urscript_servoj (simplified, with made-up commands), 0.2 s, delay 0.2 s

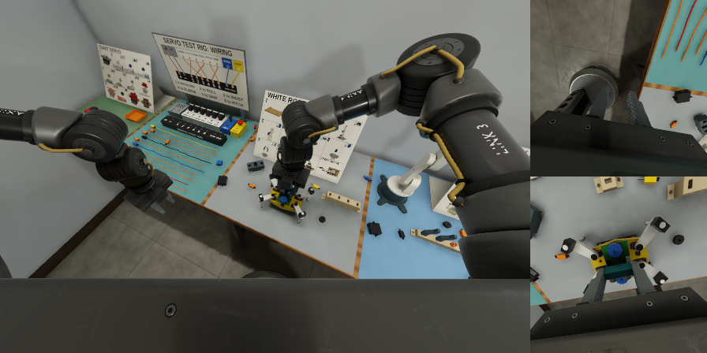R joints 99 9 -117 109 -63 0 32, 449 -79 924, 0 0 -100, -41 -91 0, 45. L joints 107 49 -127 133 -65 -7 -130, 377 326 945, -1 0 -100, 88 -47 0, 32. Torso joints 786. Base. Head 0 55. Camera 122 1 1471, 57 0 -82, 0 -100 0
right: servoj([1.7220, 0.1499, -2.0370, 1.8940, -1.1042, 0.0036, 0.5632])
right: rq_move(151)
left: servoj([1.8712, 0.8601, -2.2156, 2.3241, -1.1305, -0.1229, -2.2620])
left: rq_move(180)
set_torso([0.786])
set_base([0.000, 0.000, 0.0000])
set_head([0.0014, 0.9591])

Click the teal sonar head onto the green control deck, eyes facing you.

right: servoj([1.7286, 0.1519, -2.0310, 1.8987, -1.1080, 0.0099, 0.5666])
right: rq_move(174)
left: servoj([1.8712, 0.8609, -2.2156, 2.3233, -1.1304, -0.1225, -2.2634])
set_base([0.000, 0.000, -0.0002])
